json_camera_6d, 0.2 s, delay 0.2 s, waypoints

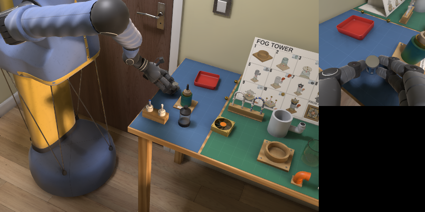R 68 -98 1695, 75 47 47, 6 66 -75, 22, tips 0 -23 176, 15 22 178, -15 22 178. Base. Camera 1059, 4 -76 -65
{"arm": {"position": [0.068, -0.098, 1.695], "rotation": [0.663, -0.590, -0.461, 0.063, 0.658, -0.750], "gripper": 0.022, "thumb": [0.000, -0.023, 0.176], "index": [0.015, 0.022, 0.178], "middle": [-0.015, 0.022, 0.178]}, "base": [0.000, 0.000, 0.000]}

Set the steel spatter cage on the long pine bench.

{"arm": {"position": [0.068, -0.099, 1.695], "rotation": [0.665, -0.582, -0.468, 0.049, 0.659, -0.751], "gripper": 0.009, "thumb": [0.000, -0.023, 0.176], "index": [0.015, 0.022, 0.177], "middle": [-0.015, 0.021, 0.178]}, "base": [0.000, 0.000, 0.000]}
